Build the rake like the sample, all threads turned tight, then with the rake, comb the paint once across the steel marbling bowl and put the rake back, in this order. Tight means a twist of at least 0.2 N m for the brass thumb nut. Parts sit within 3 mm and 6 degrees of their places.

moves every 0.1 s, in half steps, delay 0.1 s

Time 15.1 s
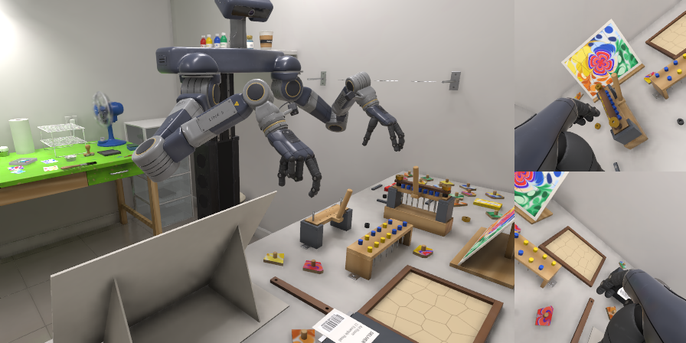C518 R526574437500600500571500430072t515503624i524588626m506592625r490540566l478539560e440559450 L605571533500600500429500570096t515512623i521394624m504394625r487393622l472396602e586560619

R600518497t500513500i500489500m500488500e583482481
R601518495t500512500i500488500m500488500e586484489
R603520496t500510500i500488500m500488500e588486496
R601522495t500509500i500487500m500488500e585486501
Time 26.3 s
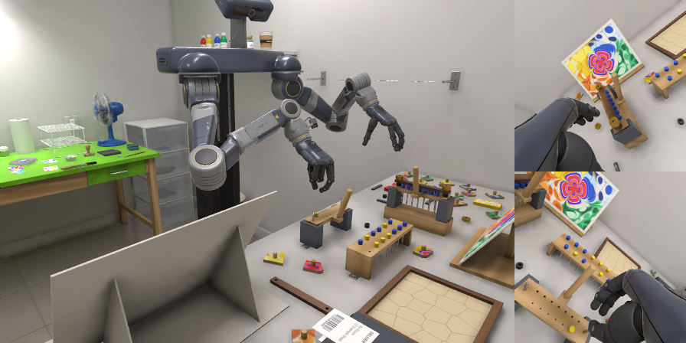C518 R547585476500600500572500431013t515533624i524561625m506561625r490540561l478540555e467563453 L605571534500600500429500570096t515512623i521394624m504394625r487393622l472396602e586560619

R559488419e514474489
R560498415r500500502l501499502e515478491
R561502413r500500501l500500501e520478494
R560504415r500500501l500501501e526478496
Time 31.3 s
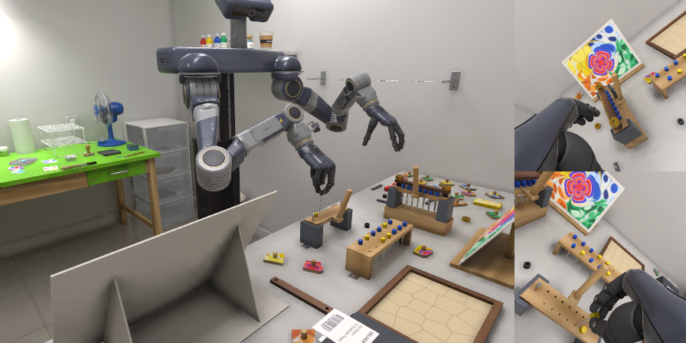C518 R545593484500600500572500430003t515538624i523556625m506555625r490542556l478542551e468567456 L605570534500600500429500570096t515512623i521394624m504394625r487393622l472396602e586560619

R498504499
R497506501
R497508501
R497510501
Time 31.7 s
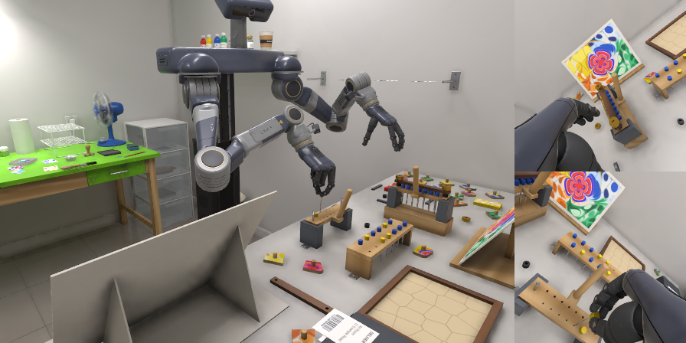C518 R545595484500600500572500430003t515538624i523556625m506555625r490542556l478542551e467568456 L605570534500600500429500570096t515512623i521394624m504394625r487393622l472396602e586560619

R497510501
hold
hold
hold
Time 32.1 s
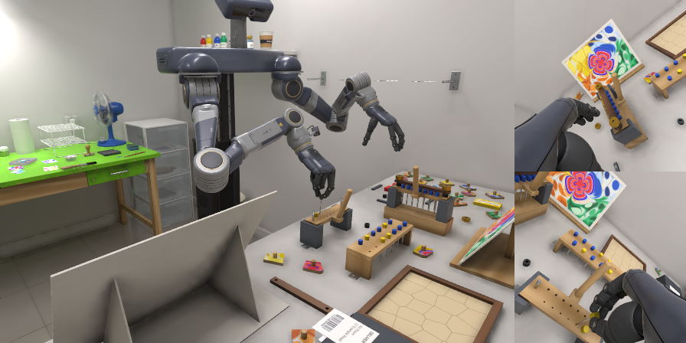C518 R545596484500600500572500430003t515538624i523556625m506555625r490542556l478542551e467569456 L605570534500600500429500570096t515512623i521394624m504394625r487393622l472396602e586560619

R498514504
R497532507
R495544506
R496550505e481514509
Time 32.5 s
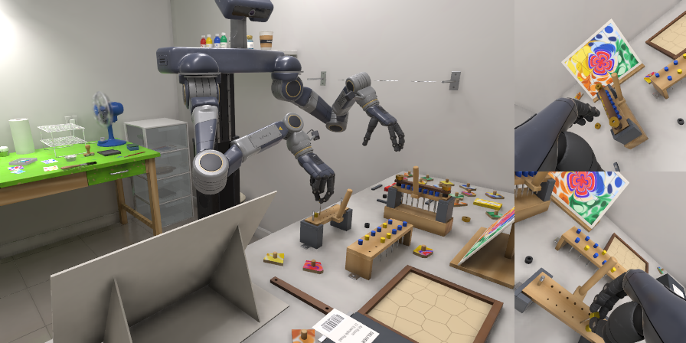C518 R545602485500600500572500430003t515538624i523556625m506555625r490542556l478542551e464571458 L605571534500600500429500570096t515512623i521394624m504394625r487393622l472396602e586560619

R497544503t498509497i500496498m499493496r500501499e484510506
R498532504e489508504
R498516504
R499504502
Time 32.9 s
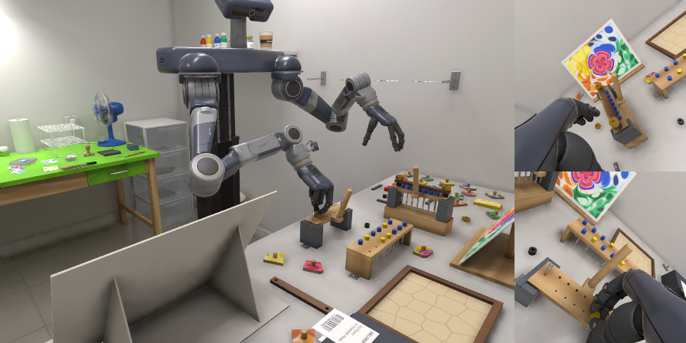C518 R545610485500600500572500430002t514538624i524555625m506555625r490543556l478542551e462573459 L605571533500600500429500570096t515512623i521394624m504394625r487393622l472396602e586560619

hold
hold
Rt500507498i499498500m500495498
R497496501t500502500i500499500m500498500
R497488501t500499500i500501500m500501500
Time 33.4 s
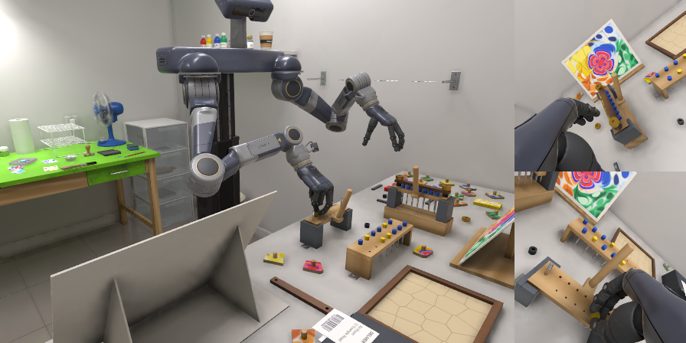C518 R545610485500600500572500430003t514538624i524556625m506555625r490543556l478542551e462573459 L605570533500600500429500570096t515512623i521394624m504394625r487393622l472396602e586560619

R497478501t500498500i500502500m500502500
R497458501t500497499i500504499m500504499
R498438499t500497500i500503500
R502416496i500502500m500503500r500500501e534468483
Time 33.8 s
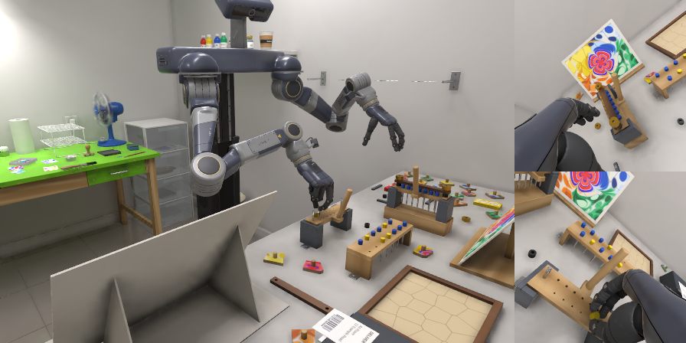C518 R545603485500600500572500430009t514535624i524558625m506558625r490543556l478542551e465571458 L605570534500600500429500570096t515512623i521394624m504394625r487393622l472396602e586560619

R508406488r500499502l500500503e541458477
R524422462t501499500i500501500m500502500r500498506l501498505e530458478
R541448438r500499504l501497504e517464481
R554474419r500497504l501498504e507470484
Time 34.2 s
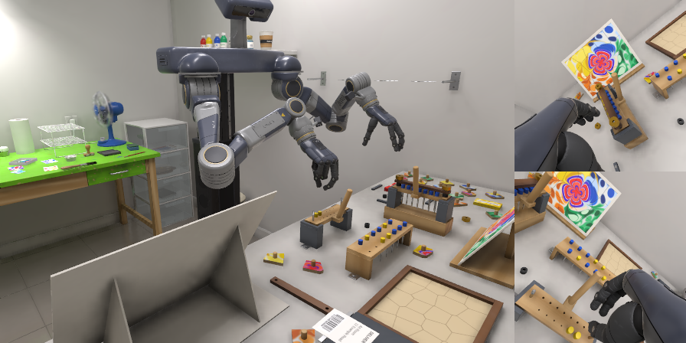C518 R549586480500600500572500430013t514533624i524560625m506561625r490541560l478541555e472562454 L605570534500600500429500570096t515512623i521394624m504394625r487393622l472396602e586560619

R559492413m501500501r500498503l500499504e506478487
R560500411r500499503e509480491
R557508414r500500502e511482494
R550534424r500500502e509496500
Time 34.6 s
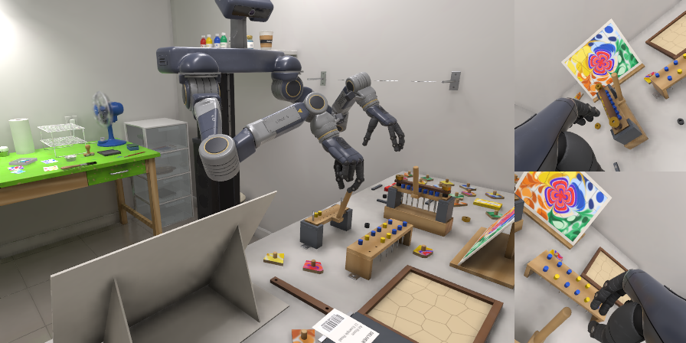C518 R564584459499600500572501431013t515533624i524561625m507561626r490539564l478539559e474557451 L605570533500600500429500570096t515512623i521394624m504394625r487393622l472396602e586560619

R541562438r500501502e506512507
R524584462e498528514
R507592485e489538519
R499582497e487536518
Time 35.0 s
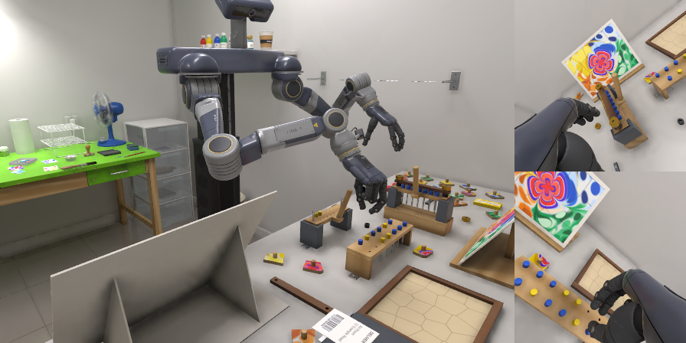C518 R570598450499600500572501430013t515533624i524561625m507561626r490540566l478539559e474562454 L606570533500600500429500570096t515512623i521394624m504394625r487393622l472396602e586560619

R497564501e491528516
R497546501e495518511
R497534501
R497518501
